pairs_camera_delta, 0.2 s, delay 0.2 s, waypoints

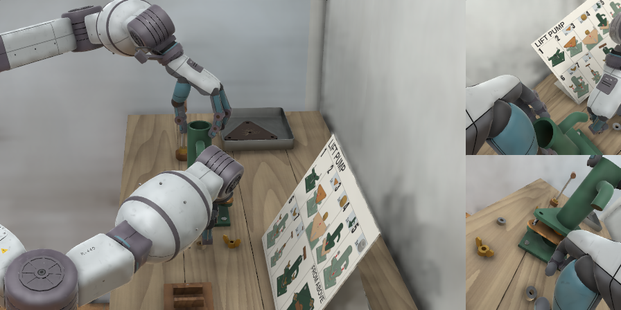R -60 176 1752, -1 89 46, -4 -46 88, 24, tips 24 27 133, 25 89 135, 9 54 93. L -77 -66 1803, -2 91 40, -99 -8 13, 47, tips 22 -23 153, 34 -90 155, 8 -91 155. Base. Camera 944, 1 -90 -43

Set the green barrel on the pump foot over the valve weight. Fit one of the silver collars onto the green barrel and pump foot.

R: position x=+0 y=-1 z=+0 rotation rx=+0.3 ry=+0.8 rz=+0.0 thumb thumb_x=+0 thumb_y=+0 thumb_z=+0 index index_x=+0 index_y=+0 index_z=+0 middle middle_x=+0 middle_y=+0 middle_z=-1 | L: position x=-2 y=+7 z=+3 rotation rx=+0.4 ry=-0.7 rz=-0.4 grip=-15 thumb thumb_x=+2 thumb_y=-33 thumb_z=-8 index index_x=-2 index_y=+18 index_z=-4 middle middle_x=+0 middle_y=+17 middle_z=-6 | base forward=+0 left=+0 turn_left=+0.0
